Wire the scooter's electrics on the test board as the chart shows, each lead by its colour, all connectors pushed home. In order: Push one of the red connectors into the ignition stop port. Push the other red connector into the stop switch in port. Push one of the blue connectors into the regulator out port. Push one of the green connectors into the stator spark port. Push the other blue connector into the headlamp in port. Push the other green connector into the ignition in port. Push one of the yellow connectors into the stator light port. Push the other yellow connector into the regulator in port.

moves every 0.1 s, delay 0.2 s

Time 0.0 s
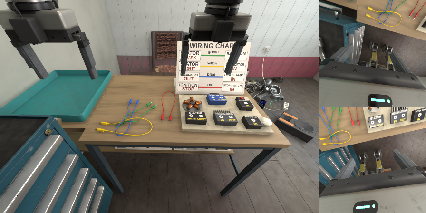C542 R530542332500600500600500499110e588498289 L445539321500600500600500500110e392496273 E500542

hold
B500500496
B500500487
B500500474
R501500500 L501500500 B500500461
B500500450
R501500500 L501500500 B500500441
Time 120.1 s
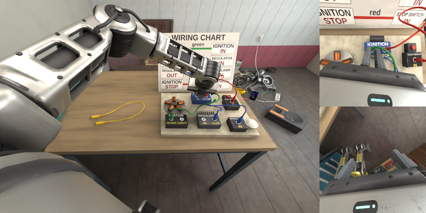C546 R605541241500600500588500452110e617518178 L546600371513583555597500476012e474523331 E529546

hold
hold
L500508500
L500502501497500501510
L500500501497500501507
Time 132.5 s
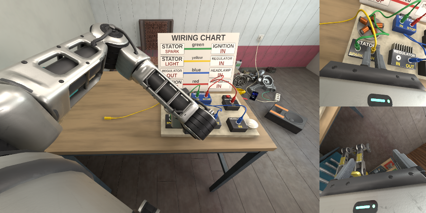C546 R605541241500600500588500452110e617519178 L522602335499572570600500502012e468532333 E529546

hold
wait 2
L500506500
L500502500
L500500500
L500498500e498496501
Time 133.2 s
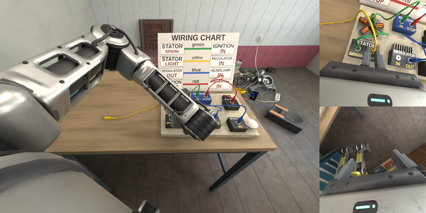C546 R605541241500600500588500452110e617519178 L522602335499572569600500502012e468532332 E529546

Le500495500
hold
hold
hold
L500498500500500500514
hold
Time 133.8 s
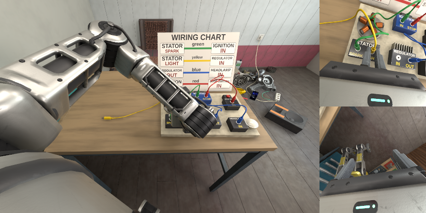C546 R605541241500600500588500452110e617518178 L522602335499573568600500502012e467531332 E529546

hold
hold
L500495494499501500500
L500485486498502500500
L496474483494506500526
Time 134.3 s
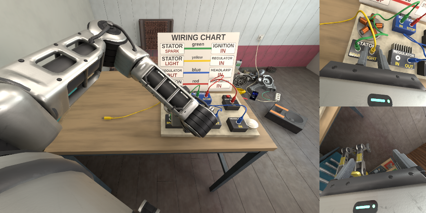C546 R605541241500600500588500452110e617518178 L522601335499574568600500501026e467530332 E529546

L491466486488512501500
L484467493484516502500e449472502
L477475500482518504500
L471482504482519505500
L466485505482519505500
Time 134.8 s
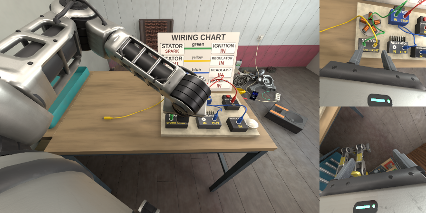C546 R605541241500600500588500452110e617518178 L517586328509585551598500481052e454521333 E529546

L464488506483518506500
L463491507484518508500
L462494507485518510500
L460496507485519511500
L459498507485519511500
